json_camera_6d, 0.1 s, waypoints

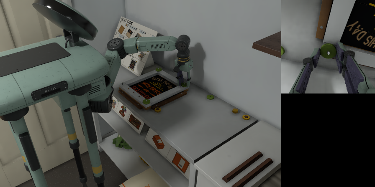R 247 -63 1518, 13 79 60, -77 -30 56, 37. Base. Camera 848, -5 -83 -55
{"arm": {"position": [0.247, -0.063, 1.518], "rotation": [-0.628, 0.532, -0.568, -0.768, -0.304, 0.564], "gripper": 0.037}, "base": [0.000, 0.000, 0.000]}

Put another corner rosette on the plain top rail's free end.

{"arm": {"position": [0.247, -0.063, 1.519], "rotation": [-0.627, 0.528, -0.572, -0.769, -0.302, 0.564], "gripper": 0.047}, "base": [0.000, 0.000, 0.000]}
